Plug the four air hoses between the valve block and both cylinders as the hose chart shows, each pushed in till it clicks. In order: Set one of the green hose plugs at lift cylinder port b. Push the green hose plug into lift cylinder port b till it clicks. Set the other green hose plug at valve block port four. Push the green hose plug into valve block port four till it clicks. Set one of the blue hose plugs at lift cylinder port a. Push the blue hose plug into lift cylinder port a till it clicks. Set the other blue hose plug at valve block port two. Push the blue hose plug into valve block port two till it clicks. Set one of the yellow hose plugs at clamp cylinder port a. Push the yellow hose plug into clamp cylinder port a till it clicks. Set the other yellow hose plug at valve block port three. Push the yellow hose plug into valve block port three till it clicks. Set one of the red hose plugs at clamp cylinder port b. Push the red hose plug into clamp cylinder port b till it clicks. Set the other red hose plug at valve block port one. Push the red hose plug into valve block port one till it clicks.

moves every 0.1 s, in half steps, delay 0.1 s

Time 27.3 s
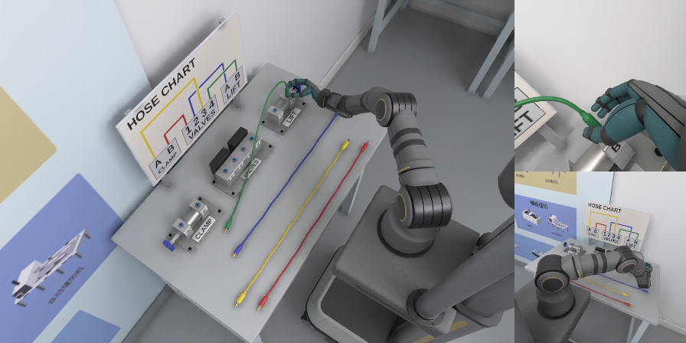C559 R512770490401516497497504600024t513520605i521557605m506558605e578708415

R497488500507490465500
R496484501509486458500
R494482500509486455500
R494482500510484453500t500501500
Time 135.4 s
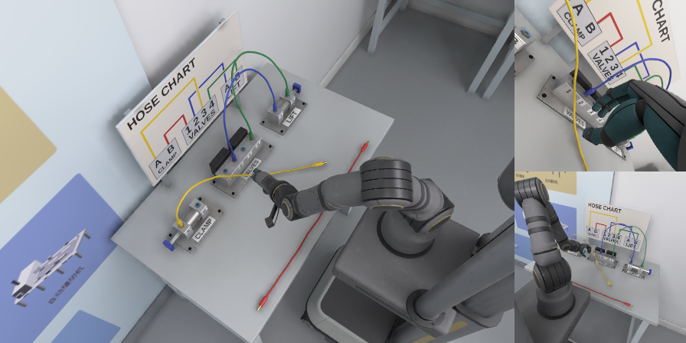C559 R493762395490593537443465574027t513519604i520559605m505558605e550661339

R612526594476534501500
R612532592473534495500
R612536586472532491500
R611540582470530487500
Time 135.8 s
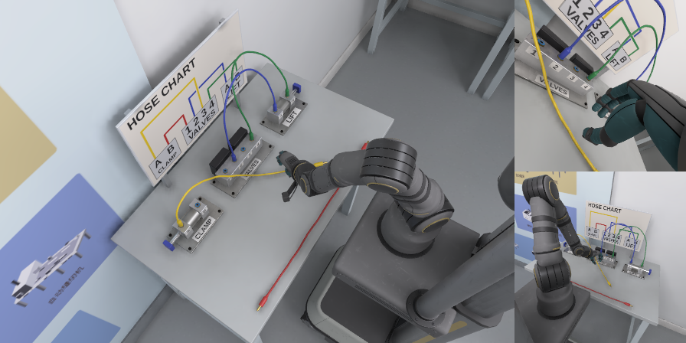C559 R509765409494596526457474586027t513519604i520559605m505558605e551659345

R604540575472528486500
R594538567475526486500
R580532556479520487500
R565526546482516490500
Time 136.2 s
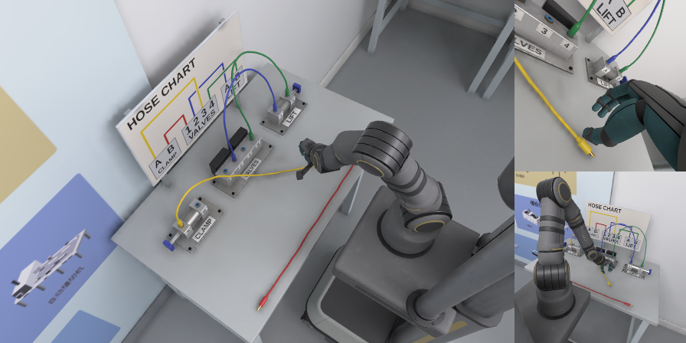C559 R526772421505599511470491595027t513519604i520559605m505558605e549660355

R542516529
hold
R506502506499502499500
hold
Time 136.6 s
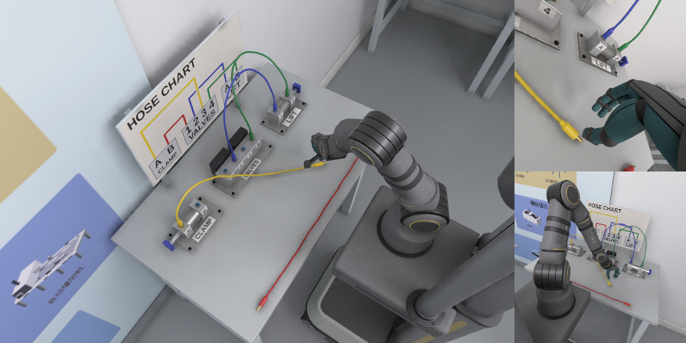C559 R534775426509600503477500597027t513519604i520559605m505558605e549662361

hold
R501500501
R501508499
R501520496
